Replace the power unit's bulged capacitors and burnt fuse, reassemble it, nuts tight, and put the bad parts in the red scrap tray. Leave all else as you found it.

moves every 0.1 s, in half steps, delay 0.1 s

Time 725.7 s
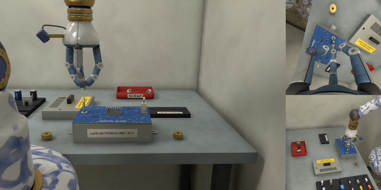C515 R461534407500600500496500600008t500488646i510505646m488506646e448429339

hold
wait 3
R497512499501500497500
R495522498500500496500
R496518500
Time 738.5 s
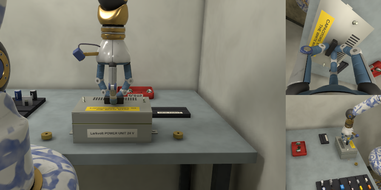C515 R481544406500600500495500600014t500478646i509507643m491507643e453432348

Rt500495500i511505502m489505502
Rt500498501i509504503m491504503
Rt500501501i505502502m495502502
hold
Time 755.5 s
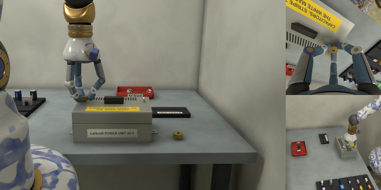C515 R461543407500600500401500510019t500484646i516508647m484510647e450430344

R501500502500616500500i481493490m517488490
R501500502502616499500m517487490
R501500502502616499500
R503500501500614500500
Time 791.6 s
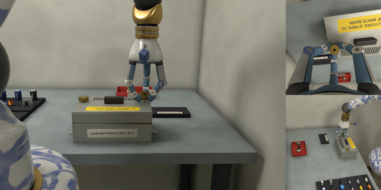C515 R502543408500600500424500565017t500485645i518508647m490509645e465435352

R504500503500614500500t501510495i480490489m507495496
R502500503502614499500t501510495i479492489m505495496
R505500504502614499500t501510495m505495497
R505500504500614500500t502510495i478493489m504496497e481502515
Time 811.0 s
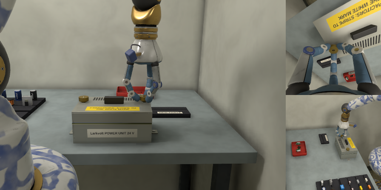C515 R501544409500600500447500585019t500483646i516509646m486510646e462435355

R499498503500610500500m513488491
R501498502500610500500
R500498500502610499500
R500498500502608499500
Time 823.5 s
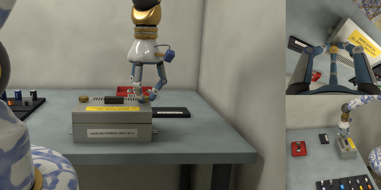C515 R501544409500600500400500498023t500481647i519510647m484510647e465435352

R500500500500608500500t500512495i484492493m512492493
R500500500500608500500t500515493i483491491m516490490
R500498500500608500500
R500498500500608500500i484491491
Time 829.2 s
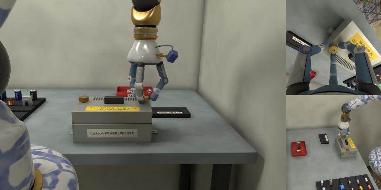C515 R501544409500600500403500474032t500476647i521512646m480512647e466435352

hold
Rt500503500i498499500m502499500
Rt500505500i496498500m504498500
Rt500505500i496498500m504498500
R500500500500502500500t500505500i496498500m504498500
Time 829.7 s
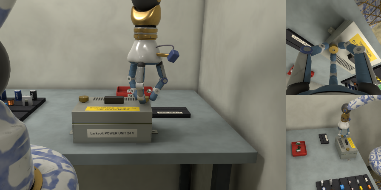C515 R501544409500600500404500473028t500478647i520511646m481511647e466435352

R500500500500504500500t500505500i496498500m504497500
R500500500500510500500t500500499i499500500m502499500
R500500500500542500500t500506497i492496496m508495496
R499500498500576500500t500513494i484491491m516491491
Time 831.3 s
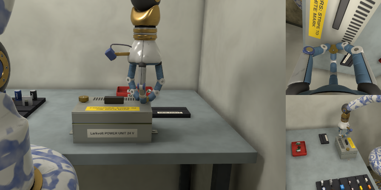C515 R501544409500600500525500597018t500483646i516507646m485509646e457436358

R501496502502594499500
R501498502500592500500
R501496502500592500500
R501496502502594499500
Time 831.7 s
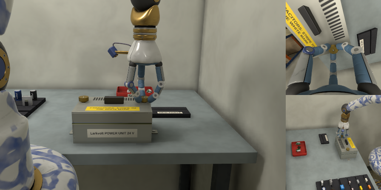C515 R500544409500600499582500557019t500483646i515508646m484508646e455437360

R502498499502594499500e477506513
R502496499502594499500
R502496499500594500500
R502496499500592500500
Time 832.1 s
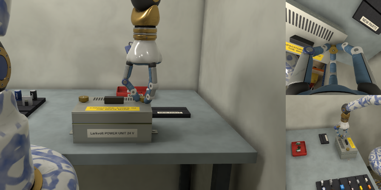C515 R501544409500600500599500490019t500483646i515508646m484508646e450438362

R500496500500592500500
R500496500500594500500
R500496500500594500500
R500496500499594498500
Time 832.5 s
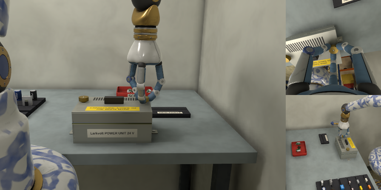C515 R501544409499600500569500427019t500483646i515508646m484509646e446440366

R499496498499594498500t500515492m520485486
R499496498502594499500
R499496498502594499500i476497488m518482486e470518524
R499496498500588500500
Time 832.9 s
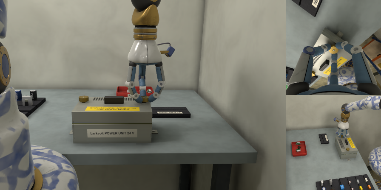C515 R501544409500600500505500400018t500484646i517505646m487512646e441442370

R499496498500554500500i474500487m516479486
R499496498500520500500
Ri473502488m515476486
hold
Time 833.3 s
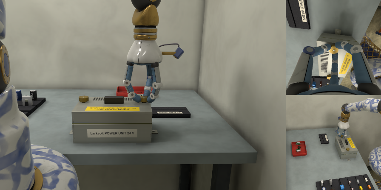C515 R501544409500600501464501407019t500484646i518504646m488513646e437445373

Rt500511495i480499491m514483490
R499496498498496501500t500504499i493500498m504494498
R499496498498486501500t500499500i501500500m499500500
R499496498500450500500i501501500m499501500
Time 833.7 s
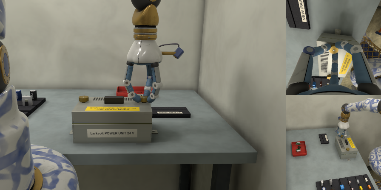C515 R501544409500600500465500406020t500484646i518503646m487514646e437445373

R499494498500410500500t500499499i501502499m498501499
R500496500500392500500t500498499i501502499
R500498500500390500500t500497500i503502500m497502500
R500498500500388500500m497502500
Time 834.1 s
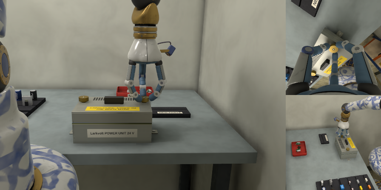C515 R501543409500600500522500402024t500481646i520505646m485515646e442441369

R502498499500388500500t500498500i502502500m497501500
R502498499500388500500t500498500i500503500m497498500
R500500500498390501500i499504500m497497500
R500500500498390501500t500498501i499504501m498497501
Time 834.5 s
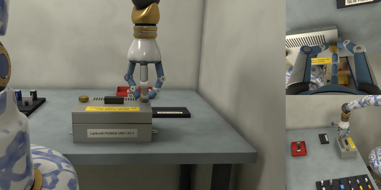C515 R501543409500600500588500452030t500478646i522508646m482516646e448438363

R500500500500388500500
R500500500500388500500
R500500500500390500500
R500502500500390500500
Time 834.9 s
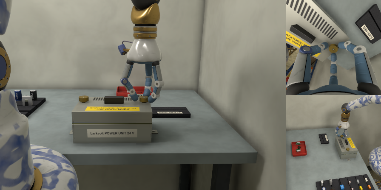C515 R501543409500600500594500534032t500476647i521511647m480513647e453436360

R500504500498396501500e511500496
R500502500498434501500
hold
Rm499499500
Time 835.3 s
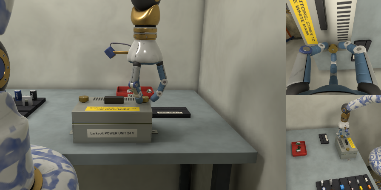C515 R501544409500600500550500586032t500476647i521512647m480513647e456436358

hold
Rt500503500i497499500m503498500
Rt500506500i495498500m505497500
Rm505497500
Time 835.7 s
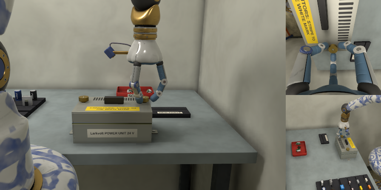C515 R501544409500600500549500587029t500478647i520511647m480511647e456436358

Rt500506500i495497500m505497500
Rt500500499i495497500
R500500500500502500500t500502499i499499499m502499499
R500500500500512500500t500509496i491495495m510494494
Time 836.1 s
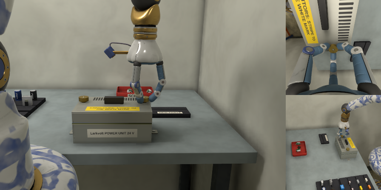C515 R501544409500600500550500587022t500480647i516509648m484509648e456436358

R500500500500542500500t500516494i484491491m517490490
R500500500502574499500
R499498503502590499500i483493491
R501498502500592500500t500513494i483496491m513487491
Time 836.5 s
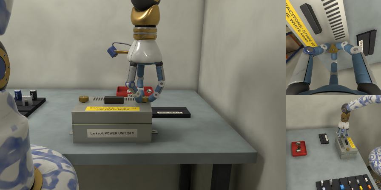C515 R501544409500600500579500561019t500483647i517505646m487512646e455436359

R501498502500592500500t500512494i482499492m512484491
R503498501502594499500t500514493i479501491m512480490
R502498499502594499500t500516492i477502490m512476488
R500498496500594500500t500518491i479499490m513473487
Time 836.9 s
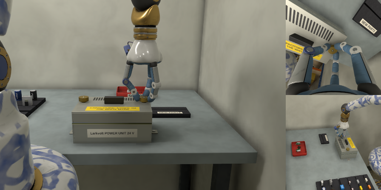C515 R501544410500600500600500495017t500483647i513503645m491516646e452437362

R499498494500594500500i480501491m510471487e477508515
R497498495500590500500i480503491m507468487
R496498493500568500500t501519490i481507492
R492496491500544500500t501517490i483510493
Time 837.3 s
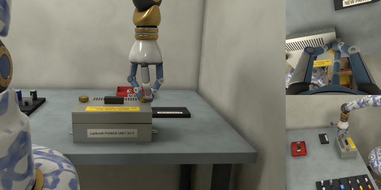C515 R502544410500600501576500435013t500485646i511498643m497517644e447439365

R492496491498534501500t501517490i483512494
R491498491498532501500t500516491i485494490m504484493
R491498491498530501500
R489498492498530501500m501484495
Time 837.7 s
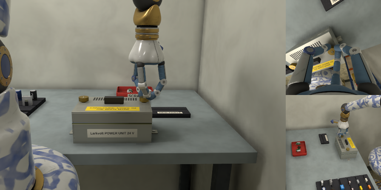C515 R502544410501600501556500417011t500484646i510504643m504513640e446440367

R492498493498532501500i483494490m498485497
R492498493501532502500
R490498494501530502500m496486498
R487498493498530501500t500515492i485496491m499486496
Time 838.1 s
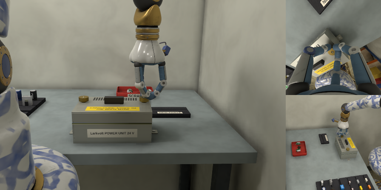C515 R502544410501600501535501406009t500485645i510500643m506511639e444441368

R487496493498530501500t500516492i484496491m500485496
R488496495498534501500
R488496495499556503500
R488498495499578503500
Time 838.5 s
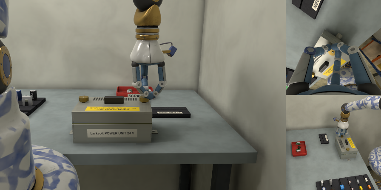C515 R502544410501600501508501400008t500487645i509496641m509510637e442442369

R485498494498588501500e466520521
R486496496498586501500e464522522
R485496497499554503500
Rt500515493i484503494m496490500
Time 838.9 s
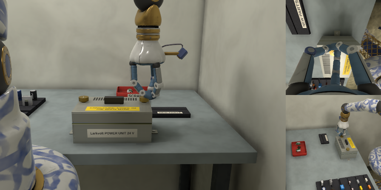C515 R502544410500600501449501414007t500488645i509493640m509506636e437446374

R489502497498502501500
hold
R497498499500500500500t500517491i484503493m501491497
Ri483503493
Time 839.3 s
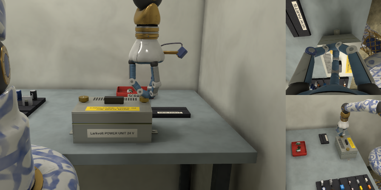C515 R502543410501600500446501416005t500488646i509493641m507505637e436447375

Rm502490497
hold
R500500500500500500500m503490496
hold
Ri483501492
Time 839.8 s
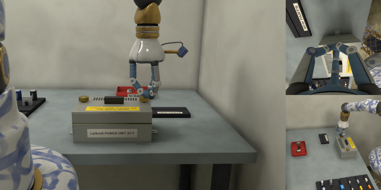C515 R503543410501600501445501417003t500490645i508494641m506505639e436447375

Ri484501492
R500500500500500500500t500514492i484502492m502490495
hold
Rt500513492i485502492
Ri486502492m502491495
Rt500512492i486503492m501491495
R496500497t500509493i489502494m500493497
R488502495499496503500t500499497i499507499m491499502
R485504494t500486501i512515505m478507507
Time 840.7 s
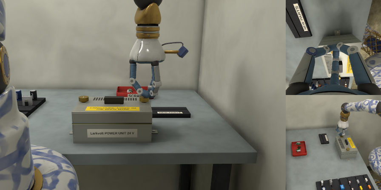C515 R503543410501600501445501417001t500490644i508496640m504506638e436447375

R488504495t500482503i518520507m472510509
R493502495498498501500i518522508m472512510
Rt500493501i513517505m473512510
Rt500499500i503506501m475512509
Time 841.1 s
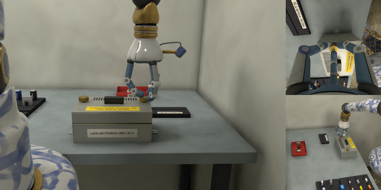C515 R501543409500600501446501416026t500473647i523511646m491506640e436446374

R496508500t500501500i498500500m474512510
Rt500502500i496497499m474512509
Ri496497500m474513510
R500508500m482509507
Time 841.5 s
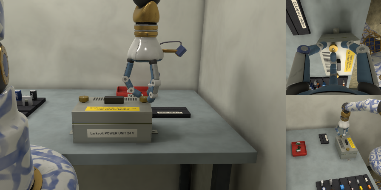C515 R501542409500600500447500415037t500473647i525516647m481510644e436446374

R508494498t500501500i498498500m506498499
R508492498m511495497
R503488498t500501500m512494497
R502484499t500501500i499499500m508496498
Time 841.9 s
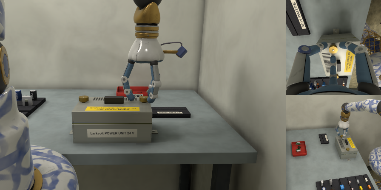C515 R502543409500600500447500415041t500474647i523513647m470516649e436446374

R500480500
R500478500
R500480500
R500484500
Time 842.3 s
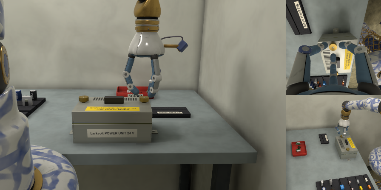C515 R502539409500600500447500415035t500475647i522513647m478512647e436445372

hold
hold
hold
hold
hold
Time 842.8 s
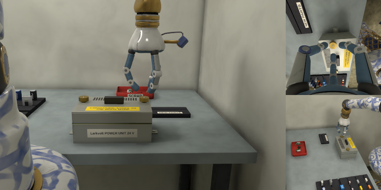C515 R502537409500600500447500415034t500475647i522513647m478512647e436444372

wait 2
R500500500500456500500t500501500
R500500500500410500500
R502500499500394500500
R500498500500394500500
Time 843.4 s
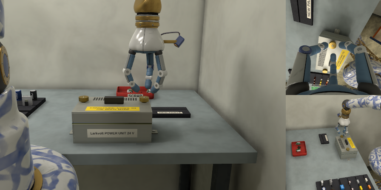C515 R502537409500600500487500401034t500476647i522513647m478512647e439442369

R500498500500394500500
R500500500500394500500
R500500500500394500500
R500500500500394500500
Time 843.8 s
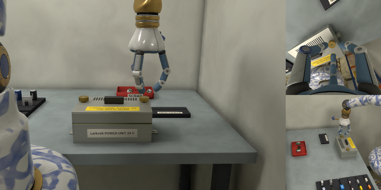C515 R502537409500600500563500422034t500476647i522513647m478512647e445438363

R500498500498394501500
R500498500498394501500
R500500500500394500500
R500500500500394500500
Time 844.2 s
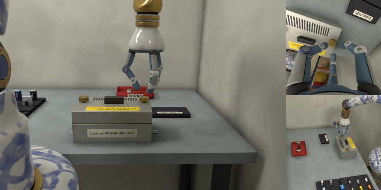C515 R502537409500600500600500492034t500476647i522513647m478512647e450436359

R500500500500394500500
R500500500500394500500e511498491
R502500499498394501500
R500500500498394501500
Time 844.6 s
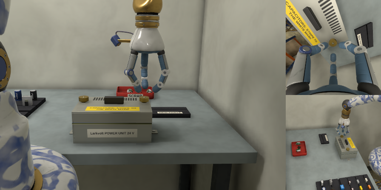C515 R502537409500600500574500567034t500476647i522513647m478512647e453435356

R500500500500394500500
R500498500500392500500
R500498500500394500500
R500500500500394500500
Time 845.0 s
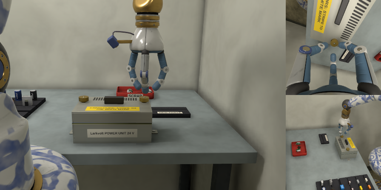C515 R502537409500600500503500600034t500476647i522513647m478512647e456434354

R500500500498394501500
R500500500498394501500
R500500500500394500500
R500500500500392500500
